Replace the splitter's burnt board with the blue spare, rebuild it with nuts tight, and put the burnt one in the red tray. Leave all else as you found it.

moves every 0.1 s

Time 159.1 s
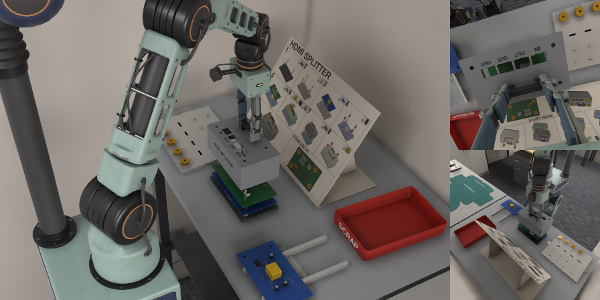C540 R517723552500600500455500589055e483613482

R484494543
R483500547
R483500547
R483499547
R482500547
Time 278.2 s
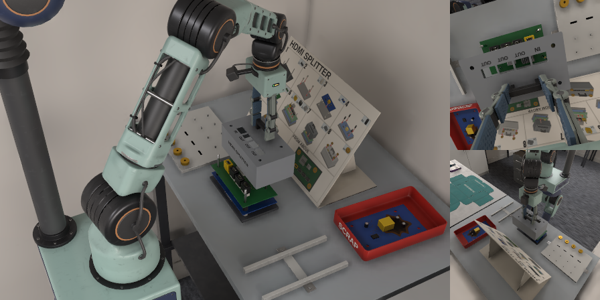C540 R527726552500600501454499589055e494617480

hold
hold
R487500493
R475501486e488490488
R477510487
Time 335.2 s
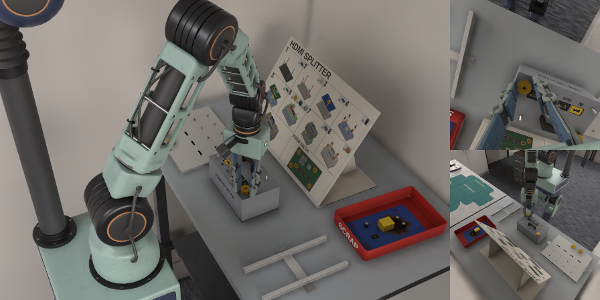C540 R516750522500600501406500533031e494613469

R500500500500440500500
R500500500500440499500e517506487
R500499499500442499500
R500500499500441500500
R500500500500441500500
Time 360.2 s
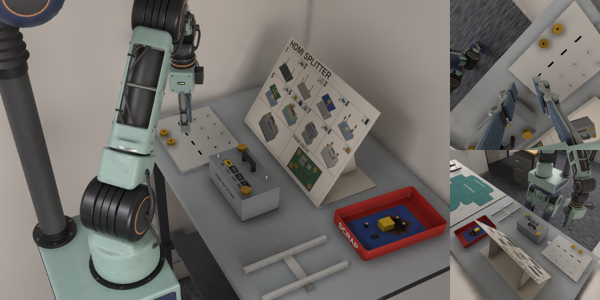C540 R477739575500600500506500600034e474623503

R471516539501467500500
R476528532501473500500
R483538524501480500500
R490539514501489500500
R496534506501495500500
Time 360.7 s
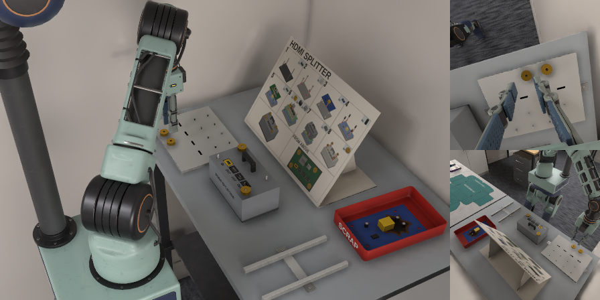C540 R464755593500600500456500590034e472640519

R499520501
hold
hold
hold
hold
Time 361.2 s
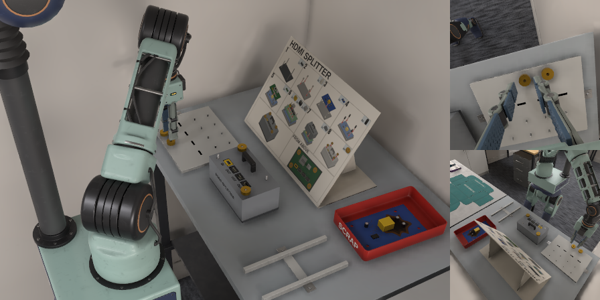C540 R464761594500600501454500589034e472642520

R501500501
hold
hold
hold
R500509499
R500518499e505510505
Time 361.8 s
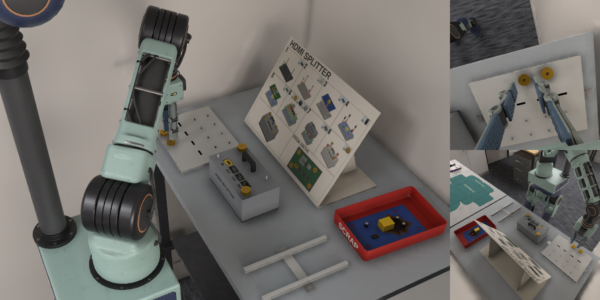C540 R464762594500600501454499589034e473643521

R500521500e505512506
R500517500e502510506
R500509500e500505503
R500503500e500501501
hold
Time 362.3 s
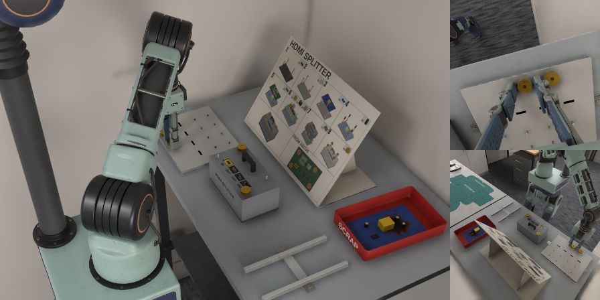C540 R464769594500600501454500589034e474647523

R499500500500500501485
hold
R500500500500500500500
hold
hold
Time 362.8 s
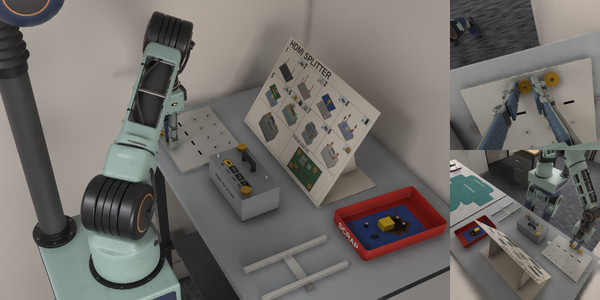C540 R464769594500600501454499589025e474647523

hold
R501500500500500500494
hold
hold
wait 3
R500482499
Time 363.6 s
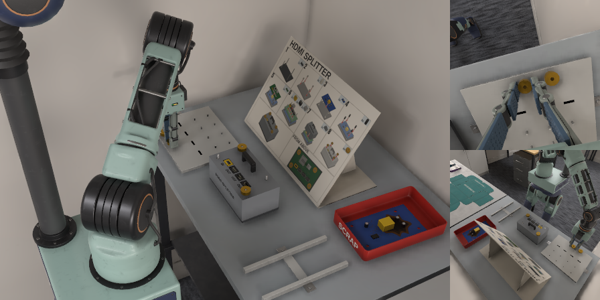C540 R464769594500600501454499589024e474647523

R501463498
R505451495
R511451491
R519457483
R526464476
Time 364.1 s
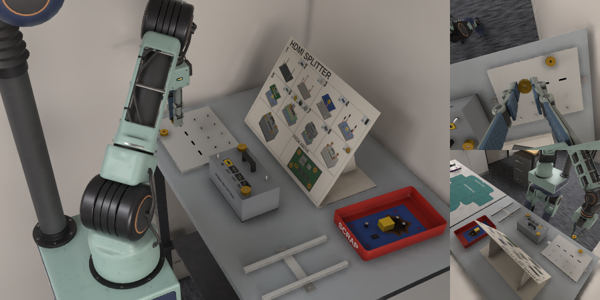C540 R470744588500600501454499589024e476633512

R533475470
R538485467
R539494466
R540498465
R540500465
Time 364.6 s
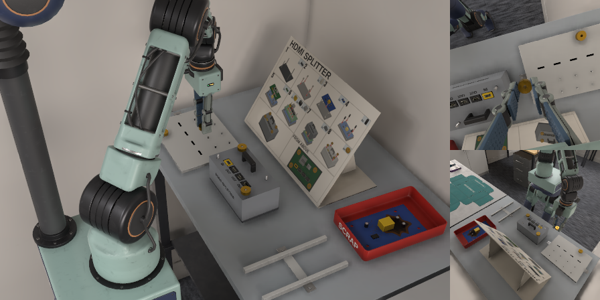C540 R491738569499600501454499589024e483621496

R540500465
R540500464
R540500464
R540500465
R540500465
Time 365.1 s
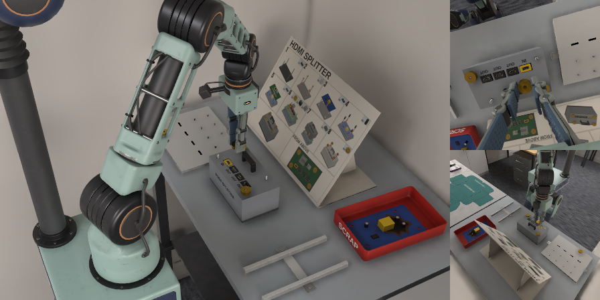C540 R513738550499600501454499589024e489616484

R541500464e512497479
R539501466e512498480
R530507473e511501488
R521512481e510503495
R511510490499500499500e506503499
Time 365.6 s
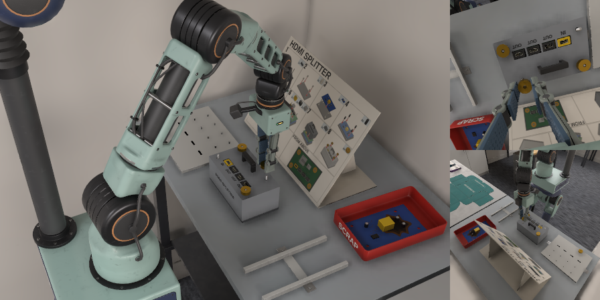C540 R530742535499600501455499589024e496616476

hold
hold
hold
R500509500
R501516500
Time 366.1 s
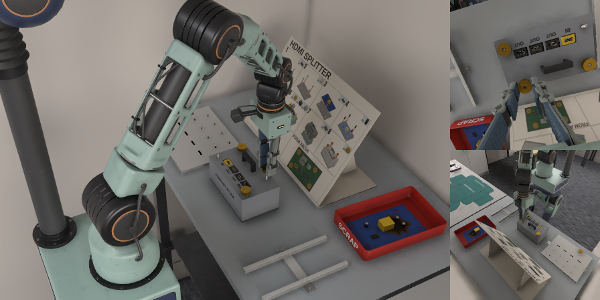C540 R530744535500600500455500589024e497617476

R501515501
R500507501500496500500
R499502501500475499500
R499501501501453499500
R499501501500443500500
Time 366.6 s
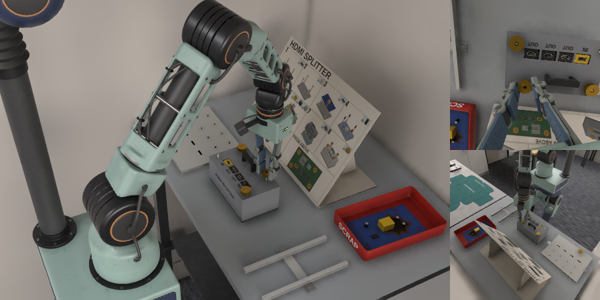C540 R530747535500600500418500558024e500619476

R499501500500441500500
R499501500500441500500
R499501499500441500500e519508485
R499501499500442500500
R500502498500442500500
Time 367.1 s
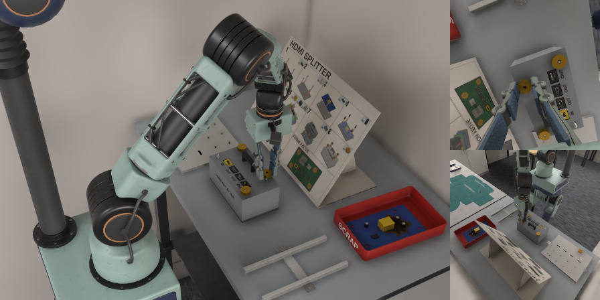C540 R530748535501600500412501452024e509622469

R501502498500441500500
R501501499500441500500
R501500499500442500500
R502500500500441500500
R502500501500441499500e520517488
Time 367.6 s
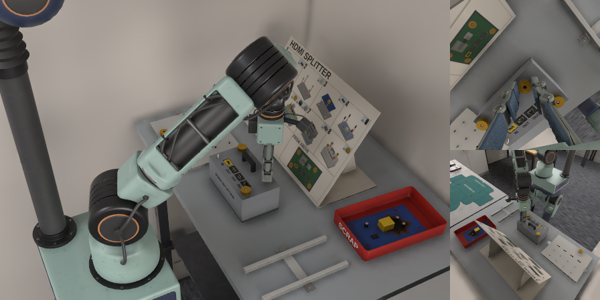C540 R530748535500600500506500400024e519629462

R501501501500442499500
R501501500500441499500
R500500500501446500500
R501500499501467500500
R501500499500488500500
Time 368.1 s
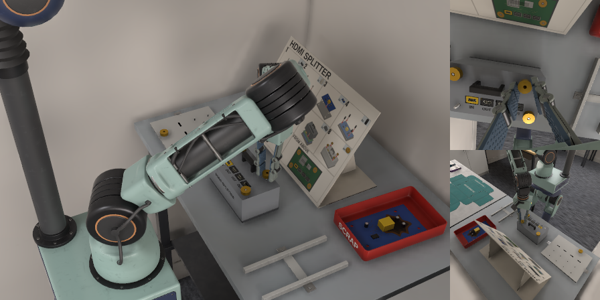C540 R530748535500600501579501439024e526637457

R500500500
hold
hold
R500503500
R500506500500505500500
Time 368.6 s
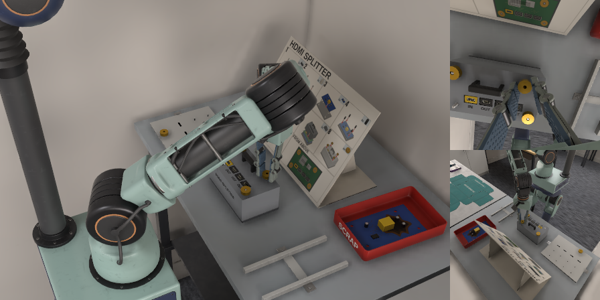C540 R530749534500600500580500439024e527637457

R500505500500525500500
R501501500500547500500e489489508
R500501500500558500500
R500501500500560501500
R500501500500559501500
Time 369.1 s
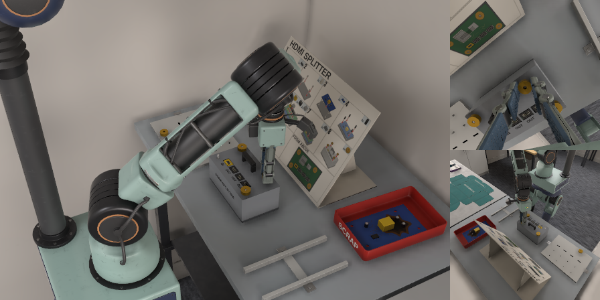C540 R530750535500600501499501400023e521631462

R500501500500559501500
R500501500499559501500
R500501500499560501500
R500501500499560500500e485491513
R500501501499559500500
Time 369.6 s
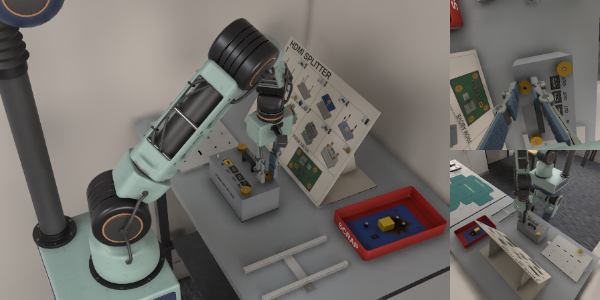C540 R530750535500600501409501458023e511624469

R500501501500559501500
R500501501500559501500
R500501501500558501500
R500501501500559501500
R501501501500559501500
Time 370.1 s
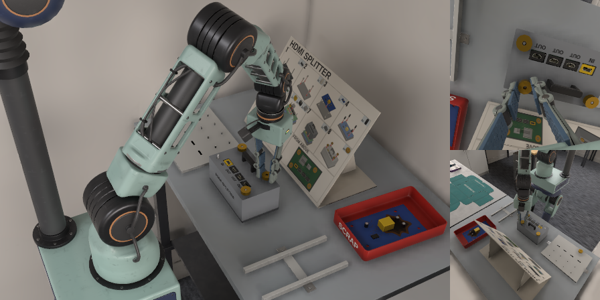C540 R530750535500600500423500564023e502620476

R501501501500559501500
R501501501500559501500
R501501501500559500500
R501501501500559500500e489498509
R501501500501558500500
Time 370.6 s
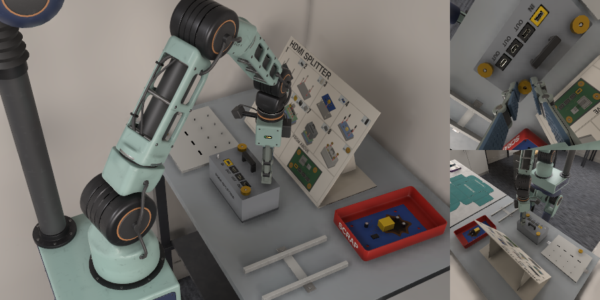C540 R530750535500600500514500599023e495619482

R501501500501558500500
R501501500500560500500
R501501500500560501500
R501501500500555501510
R501501500500534500508
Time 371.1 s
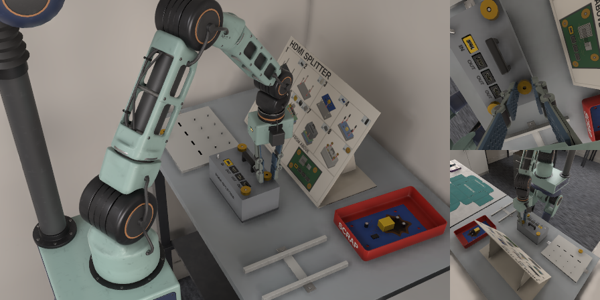C540 R530750535500600501596500527031e488618488

hold
R500500499
R500500500500500500500
hold
hold
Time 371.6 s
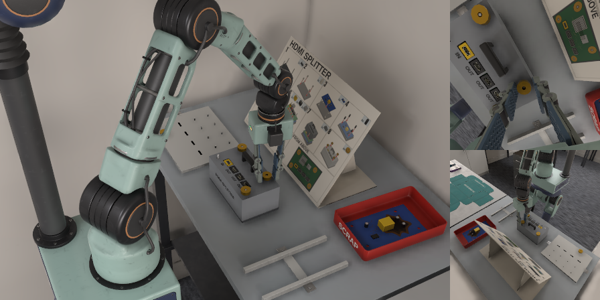C540 R530750535500600501597500523031e487618489

R500500500500475500500
R499500500500450500500
R500500500500441499500
R500499500500441499500
R500499500500441499500
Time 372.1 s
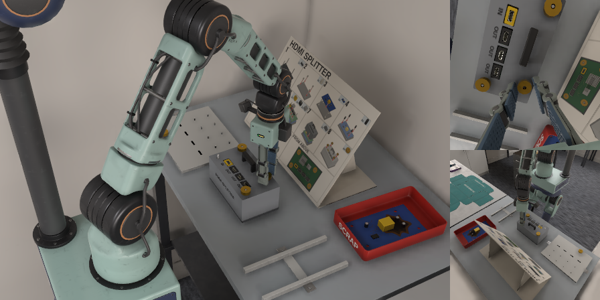C540 R530750535500600501540499592031e492618485

R500500500500441500500e516502487
R499500500500440500500
R500500500500442500500
R499500500500442499500
R500500500500442499500
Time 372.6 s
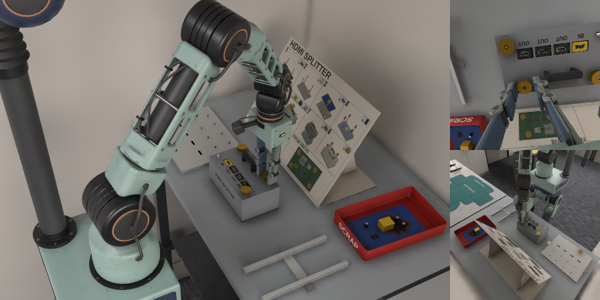C540 R530750535500600501442500582031e500619478

R500500500500442500500
R500500500500441500500e518506486
R500500500500441499500
R500499499500441499500
R499500500500441500500
